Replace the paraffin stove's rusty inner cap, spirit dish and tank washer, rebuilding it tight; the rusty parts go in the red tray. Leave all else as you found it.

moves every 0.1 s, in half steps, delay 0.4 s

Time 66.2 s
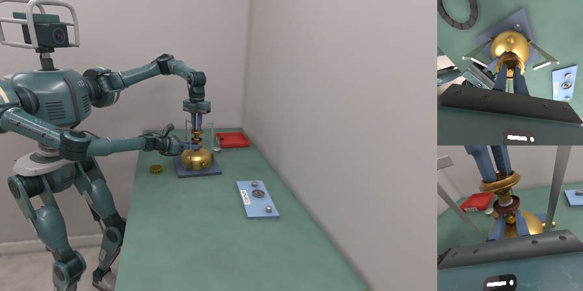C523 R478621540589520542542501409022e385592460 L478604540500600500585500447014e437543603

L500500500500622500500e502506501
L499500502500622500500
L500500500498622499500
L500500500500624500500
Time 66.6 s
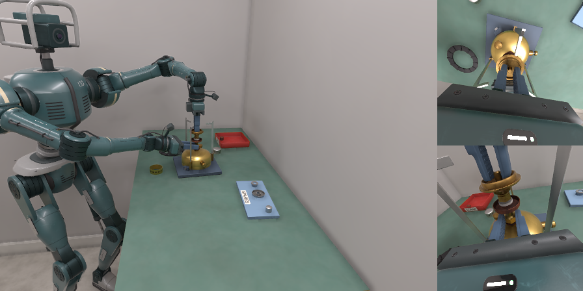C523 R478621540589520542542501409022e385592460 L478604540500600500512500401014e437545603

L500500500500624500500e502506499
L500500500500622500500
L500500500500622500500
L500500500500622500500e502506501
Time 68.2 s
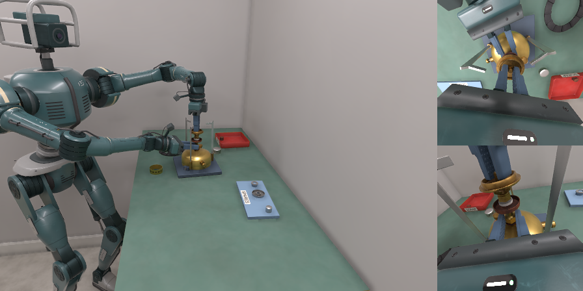C523 R478621540589520542542501409022e385592460 L478604540500600500519500598009e439552604

L500498500500378500500e498490499
L500498500500378500500
L500498500500378500500
L500498500500378500500e499492498
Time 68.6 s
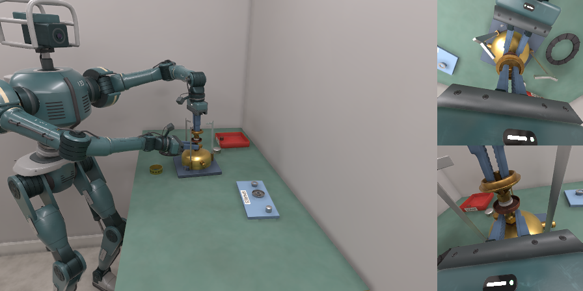C523 R478621540589520542542501409022e385592460 L478604540500600500443500582008e438550604

L500500500500378500500
L500500500500378500500
L500500500500378500500e496486499
L500500500500378500500
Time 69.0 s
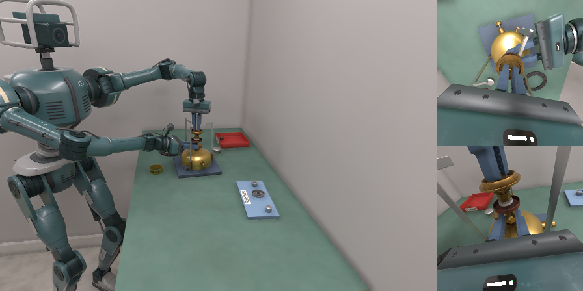C523 R478621540589520542542501409022e384592460 L478604540500600500400500507008e438549604

L500500500500378500500
L500500500500378500500
L500500500500378500500
L500500500500378500500e497486497
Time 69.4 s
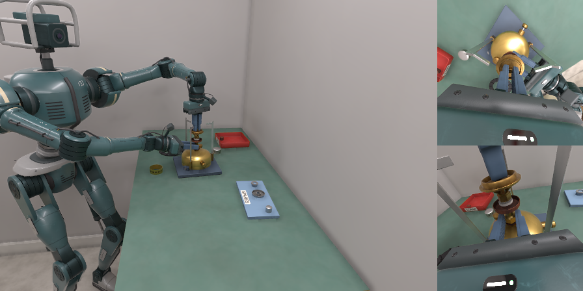C523 R478621540589520542542501409022e385592460 L478604540500600500432500426008e438547603

L500500500500378500500
L500498500500378500500
L500498500500378500500
L500498500500378500500e495482495
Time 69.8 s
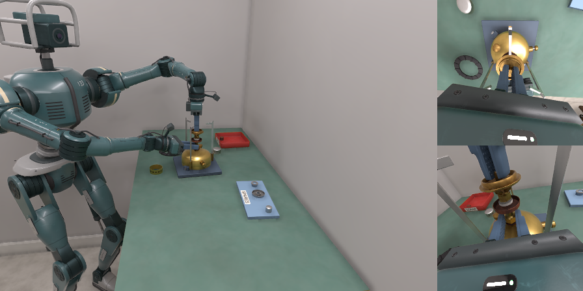C523 R478621540589520542542501409022e385592460 L478604540500600500514500401008e437546603

L500498500500378500500
L500496500500378500500
L500498500500384500500
L500498500500428500500
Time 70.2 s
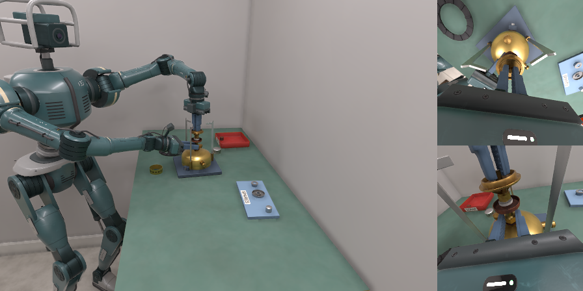C523 R478621540589520542542501409022e385592460 L478604540500600500586500449008e437543603

L500498500500472500500
hold
hold
R502498501500500500518 L499484502
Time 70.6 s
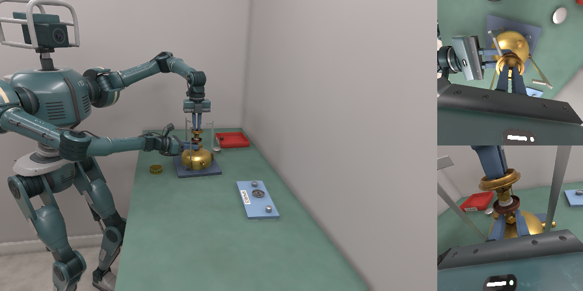C523 R478621540589520542542501409022e385592460 L478603540500600500595499530008e436540602

L499472504500502500500
R500502500 L499476518500508500500
R496504499 L500494535500520500500
R485502496 L502520552499546502500
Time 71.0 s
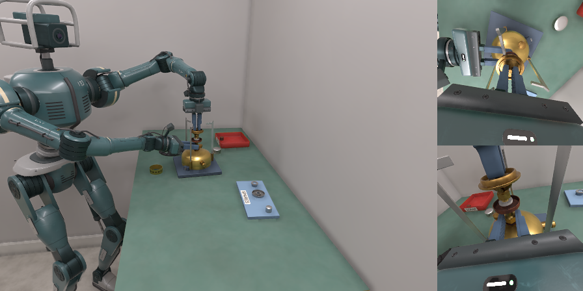C523 R478621540589520542542501409022e385592460 L478603540500600500594500535008e436540602

R470498489 L501540563499574502500
R452494472 L501548563500596500500
R440486456 L501546554501610498500
R438476431 L502546551501616498500
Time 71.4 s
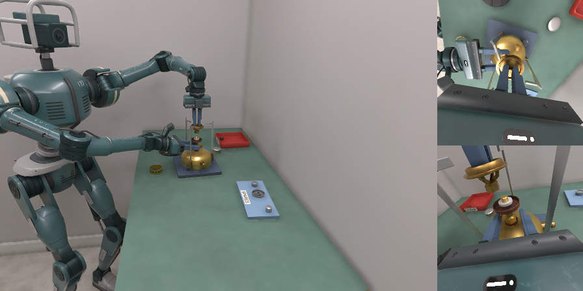C523 R478620540589520542542501409040e385592460 L478600545500600500597500524008e434540605

R450464411 L501546548500614500500
R470456398 L501546548500616500500
R487452397 L502546546500616500500
R501448394 L502550546500616500500
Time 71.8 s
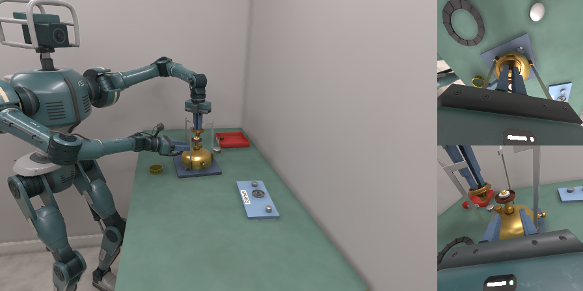C523 R467618533589520542542501409040e382591449 L478610557500600500589500454008e432548615

R511448395501500498500 L502552546500612500500e485524525
R517452403 L501560548501602498500e483520524
R520456414 L502566546500588500500e486526521
R519464431 L500564535500560500500e489528516
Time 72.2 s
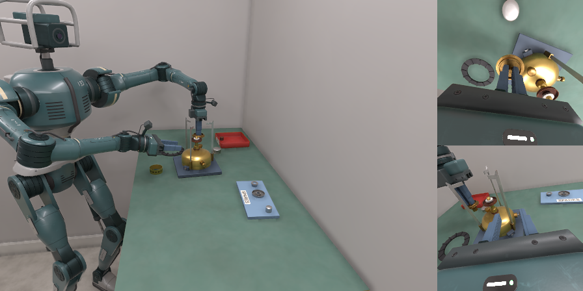C523 R461609512589520542542501409040e373583430 L478620568500600500525500403008e429555622

R517474447 L500552521500530500500
R509486469 L500536508
L499520502
L500508500
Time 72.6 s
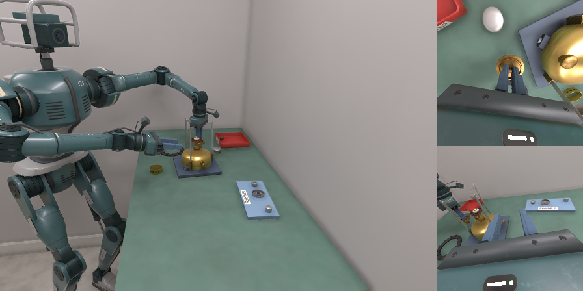C523 R465599492589519542542501409040e365574418 L478633577500600500457500410008e426560627

hold
L500502500
hold
L500502500500502500510
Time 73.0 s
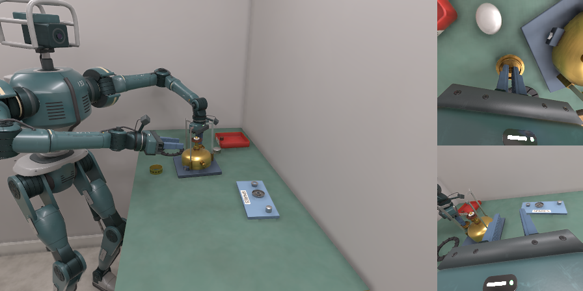C523 R467596487589519542542501409040e362570416 L478640579500600500450500413008e425563628

L500502500500502500506
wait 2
L500496500
L500480500
L501460498500506500500
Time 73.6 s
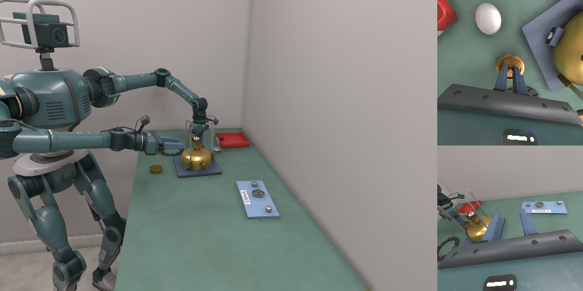C523 R467596487589519542542501409040e362570416 L478640579500600500449500414014e425563628

L499438496500524500500
L500424494500544500509
L499420487500570500500
L500426479500590500513
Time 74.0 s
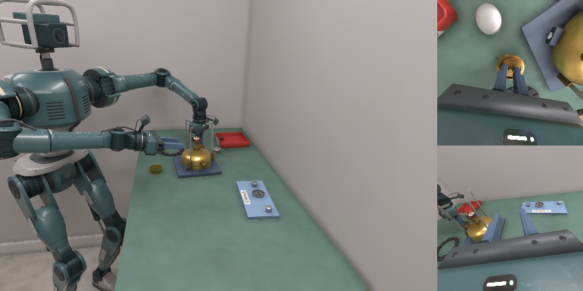C523 R467596487589519542542501409040e362570416 L478638579500600500449500414014e425563628

L500434471500602500500e510480486
L500442465500606500511e514472479
L500452456500608500500
L498462449502608501510
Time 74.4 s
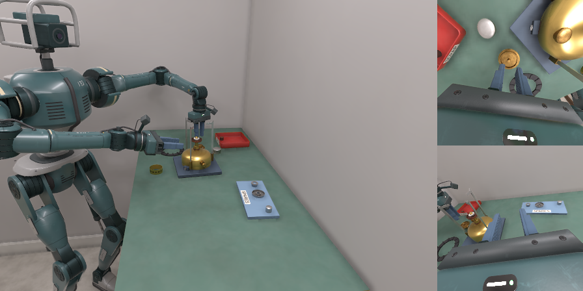C523 R467596487589519542542500409040e362570416 L478624578501600500425500433023e424561629

L498476441502606501500
L500486434500608500506
L499496429499606502500
L498500427500600500500e529486448
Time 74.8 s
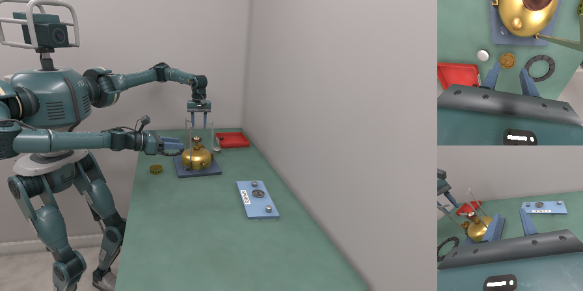C523 R467596487589519542542501409040e362570416 L478611570501600500400501504043e427556625

L497506420500584500500e528486444
L497510422500564500500e526490443
L500520442498536499500
L499528466498514499500
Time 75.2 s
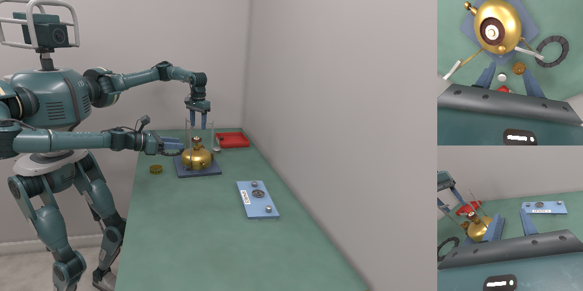C523 R467596487589519542542501409040e362570416 L478607557500600500432500573058e433553616

L501530488
L501530498500500500500
L500518500
L500506500500500500460
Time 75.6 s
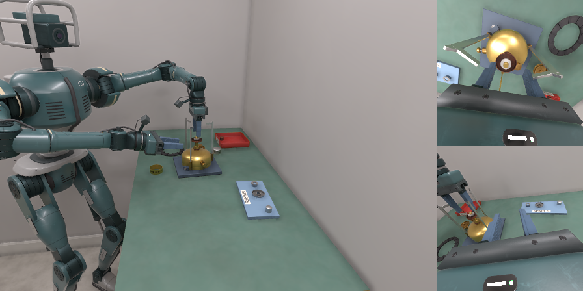C523 R467596487589519542542501409040e362570416 L478610541500600500473500596058e438551605

L500500500500500500460
L500500500500500500460
L500500500500500500490
L500500500500500500490
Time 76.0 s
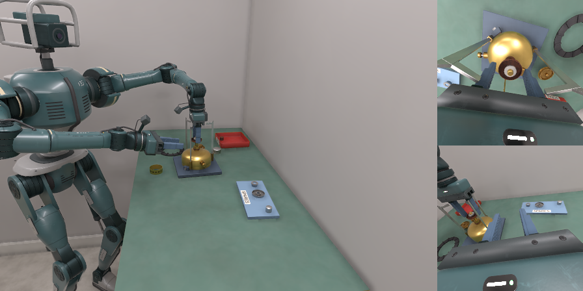C523 R467596487589519542542501409040e362570416 L478615540500600500475500597058e439553604

L500500500500500500490
hold
hold
hold
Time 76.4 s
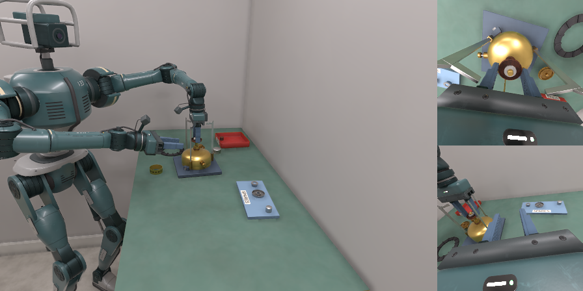C523 R467596487589519542542500409040e362570416 L478615540500600500475500597048e439553604

hold
L500486500
L499468502
L501440504
L503420511
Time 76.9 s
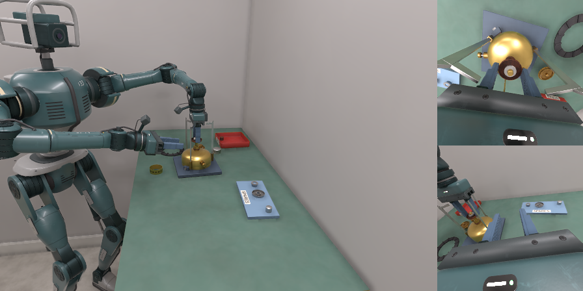C523 R467596487589519542542501409040e362570416 L478615540500600500475500597048e439553604

L508418529500498500500
L515434552
L524464579500498500500e477494544
L533494598500496500500e475506551
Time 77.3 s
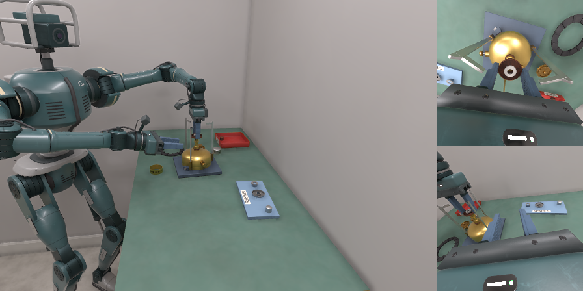C523 R467596487589519542542501409040e362570416 L478609540500600500475500597048e438551604

L543524607
L549544605502494501500
L551558599502494501500
L552564596500494500500
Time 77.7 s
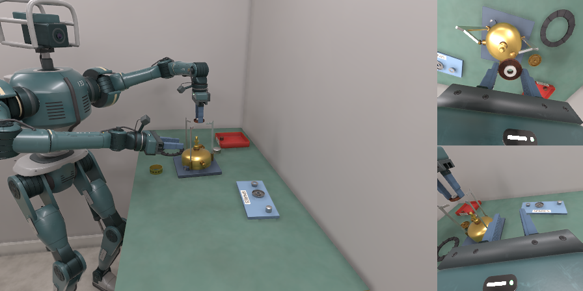C523 R467596487589519542542501409040e362570416 L481595550501600500474501596048e435548610

L555570594501494498500
L554572590501494498500
L555572586
L553574584500496500500e517518478
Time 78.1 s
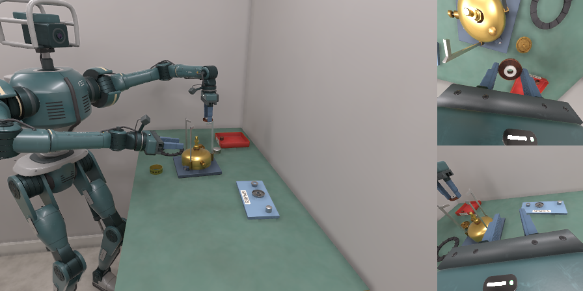C523 R467596487589519542542501409040e362570416 L490603573500600500470500595048e431554619

L552576581
L550572574501498498500
L538560556
L524544534
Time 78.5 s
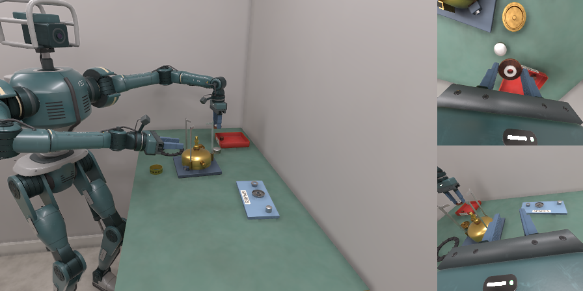C523 R467596487589519542542501409040e362570416 L501618593500600500466500594048e432560620

L513524514
L505508504
hold
hold
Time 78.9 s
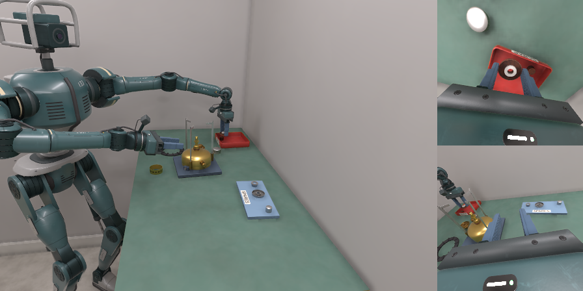C523 R467596487589519542542501409040e362570416 L511633609500600500465500594048e437566611

L505518497
L507538496500498500500
L505544497
L502538501
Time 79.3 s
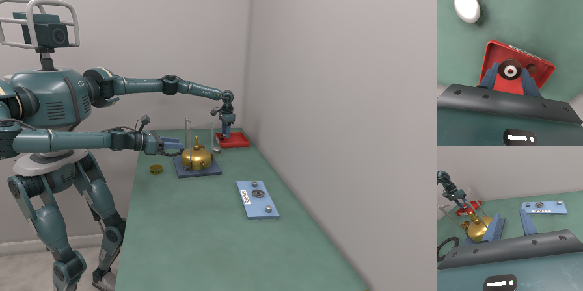C523 R467596487589519542542500409040e362570416 L512636611500600500465500594048e438569608

L500526500
L501518498
hold
hold
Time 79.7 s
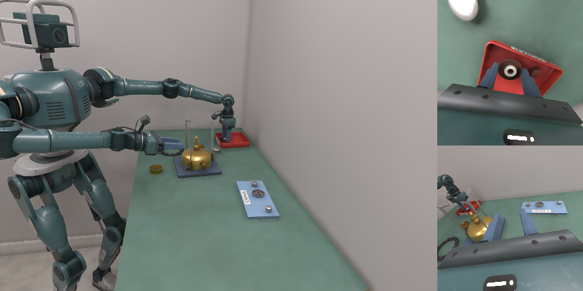C523 R467596487589519542542501409040e362570416 L514642610500600500464500593048e440573605

hold
L500504500500500500511
hold
hold
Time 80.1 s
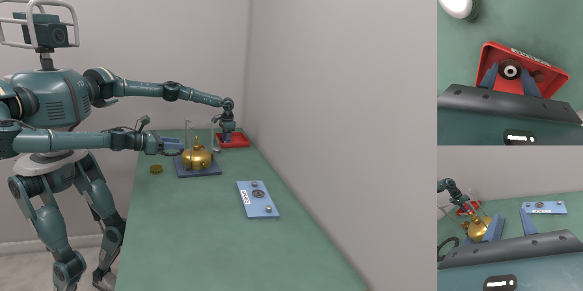C523 R467596487589519542542500409040e362570416 L514646610500600500464500593048e440575602

hold
L500488500
L500468500
L493442488500504500500
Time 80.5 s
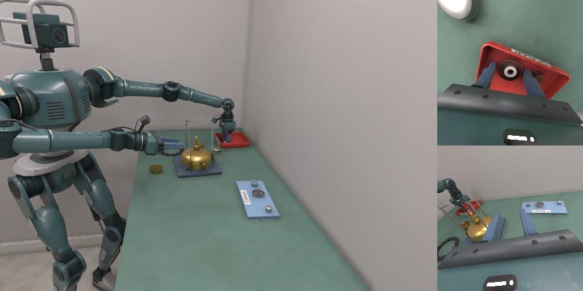C523 R467596487589519542542501409040e362570416 L514646610500600500464500593059e440575602

L480418467500510500500
L466408445500522500494
L455414425500534500500
L448426411500544500489
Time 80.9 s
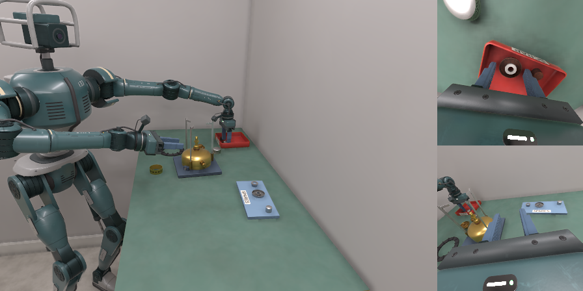C523 R467596487589519542542501409040e362570416 L514642610500600500464500593059e440574604

L444434403500554500500
L441440398499562502488e492474508
L440444396499562502500e499472496
L438448393499562502488
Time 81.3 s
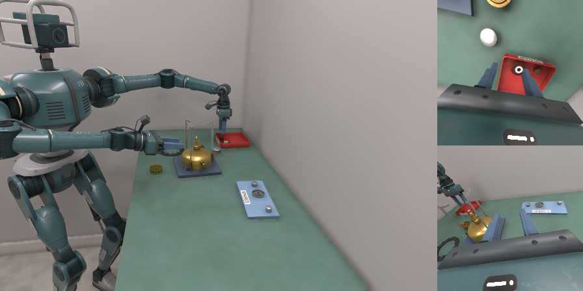C523 R467596487589519542542500409040e362570416 L506624597501600500482500598048e434562616

L438450393499564502500
L441452390499560502495
L445458391499552502500
L452472397500542500500e519474453
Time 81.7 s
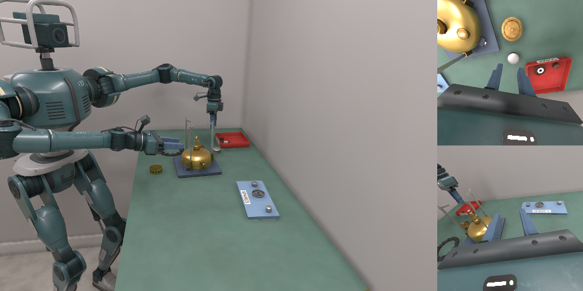C523 R467596487589519542542501409040e362570416 L494611576501600500525500597027e432557619

L465494411500528500500
L477522433499516502500
L489554459499508502500
L495562480
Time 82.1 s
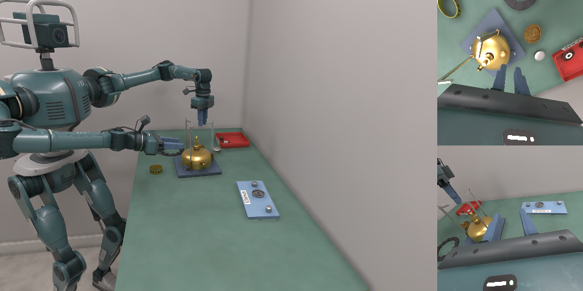C523 R467596487589519542542501409040e362570416 L482602553501600500562500578018e435552613

L498552493
L498530499
L499514502
L502502501498500499482
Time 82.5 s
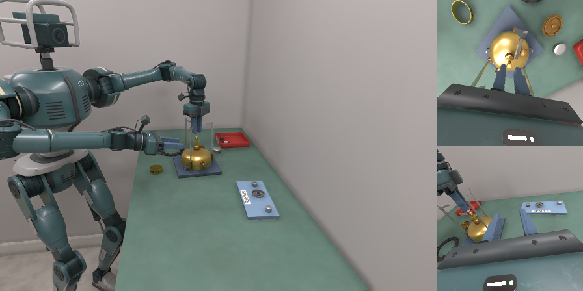C523 R467596487589519542542501409040e362570416 L478608540500600500571500571018e438551604

hold
hold
hold
hold
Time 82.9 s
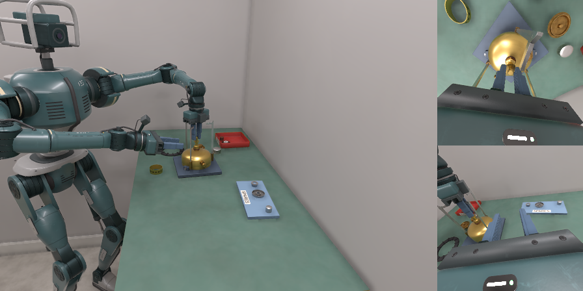C523 R467596487589519542542500409040e362570416 L477614540500600500571500571017e439554604

hold
L501500498500452500500
L501500498500402500500e499490498
L501500498500378500500
L500500500500376500500
L500500500500378500500
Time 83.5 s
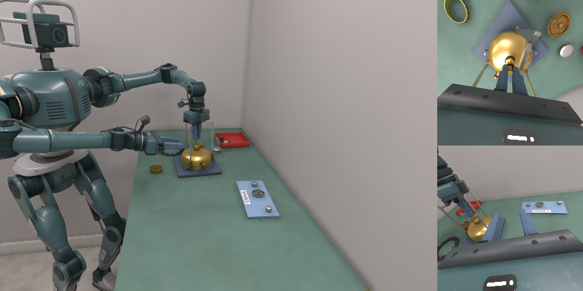C523 R467596487589519542542500409040e362570416 L478614540500600500571500571010e439554604

L500500500500378500500e499490498
L500500500500380500500
L500500500500378500500
L500500500500378500500
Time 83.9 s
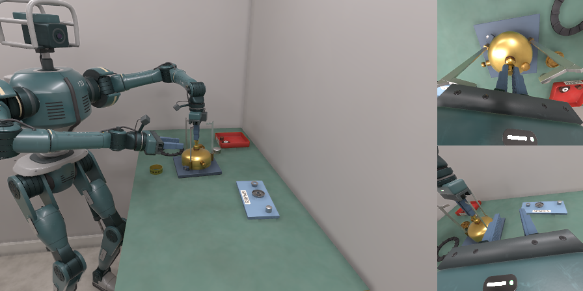C523 R467596487589519542542501409040e362570416 L478614540501600500500500600010e439553604

L500500500500378500500e499488496
L500500500500378500500
L500500500500378500500
L500500500500378500500
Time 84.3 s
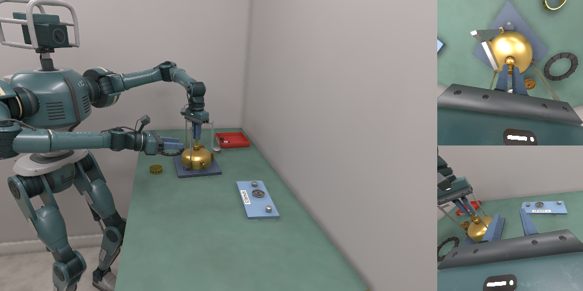C523 R467596487589519542542501409040e362570416 L478614540501600500422500563010e439551604

L498500499500378500500e499490498
L498500499500378500500
L498500499500378500500
L498500499500378500500e497486497
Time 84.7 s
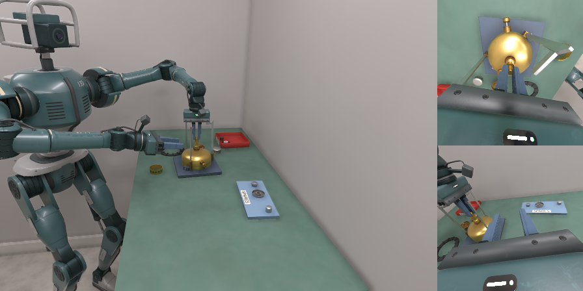C523 R467596487589519542542500409040e362570416 L478614540500600500402501479010e438550603

L498500499500378500500
L498500499500378500500
L498500499500378500500
L498500499500378500500
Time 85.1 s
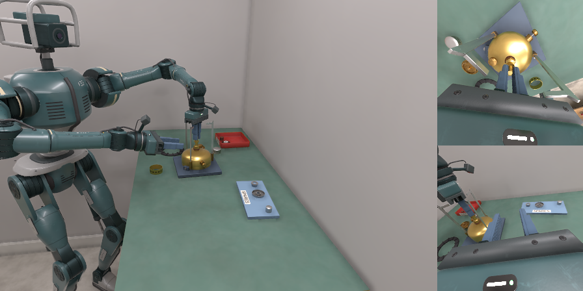C523 R467596487589519542542500409040e362570416 L478614540500600500455500411010e438548603

L498500499500376500500e499500502
L498500499500378500500
L498500499500378500500
L499500498500378500500
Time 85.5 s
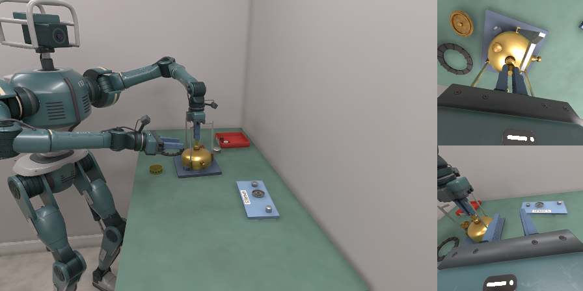C523 R467596487589519542542501409040e362570416 L478614540500600500540500408010e438546602

L499500498500386500500
L499500498500428500500
L499500498500472500500
hold
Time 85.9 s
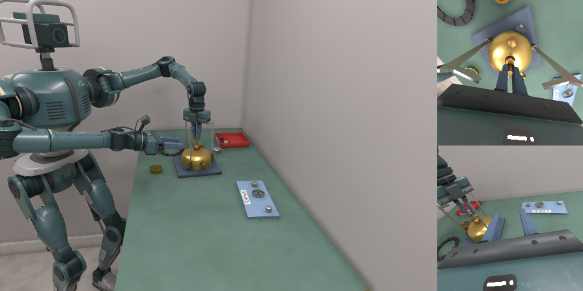C523 R467596487589519542542500409040e362570416 L478614540500600500597500474010e438545602

hold
L500500500500500500500
hold
hold
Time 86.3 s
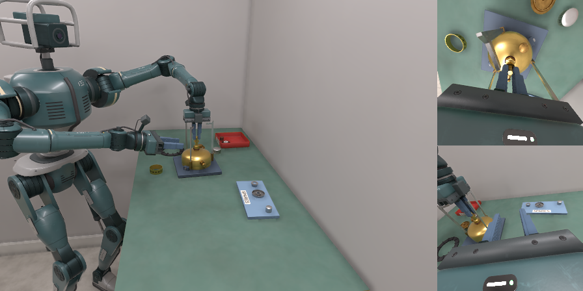C523 R467596487589519542542500409040e362570416 L478614540500600500596500528010e437544602

hold
L499500498500552500510
L499500498500600500508
L501500498500620500500
L502500501500620500500
L499500502500622500500e502506501
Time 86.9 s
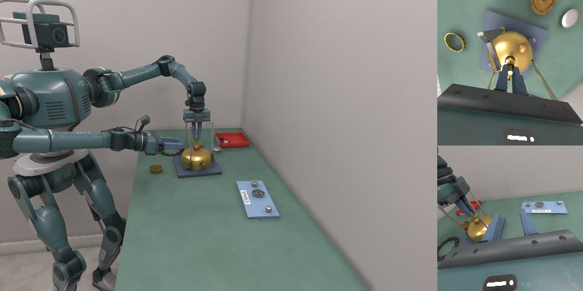C523 R467596487589519542542501409040e362570416 L478614540500600500597500526010e437544602

L500500500500622500500
L500500500500622500500
L500500500500622500500
L500500500500622500500e499502502
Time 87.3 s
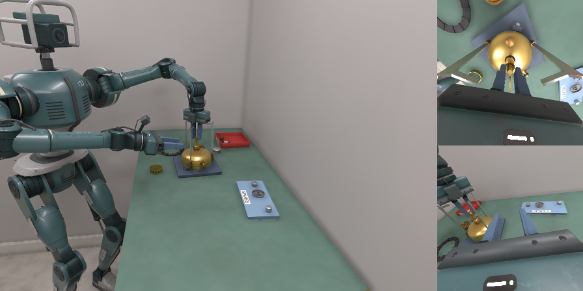C523 R467596487589519542542501409040e362570416 L478614540500600500582500443018e438547602

L500500500500622500500
L500498500498622499500
L500500500500622500500
L500500500500622500500
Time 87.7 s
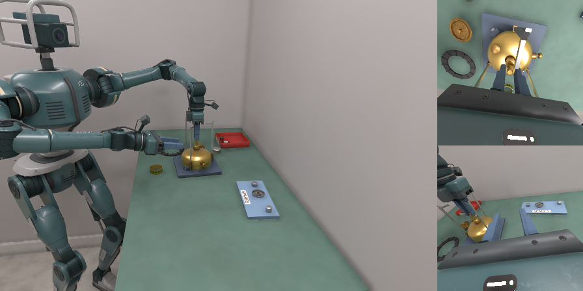C523 R467596487589519542542500409040e362570416 L478614540500600500507500400018e438549603

L500502500500622500500e499502502
L500500500500622500500
L500500500500622500500
L500500500500622500500
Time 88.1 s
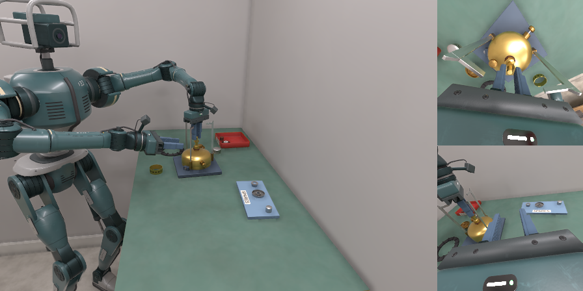C523 R467596487589519542542500409040e362570416 L477614540500600500428501431018e439550603

L500500500500622500500
L500500500500622500500e500500500
L500500500500622500500
L500500500500622500500
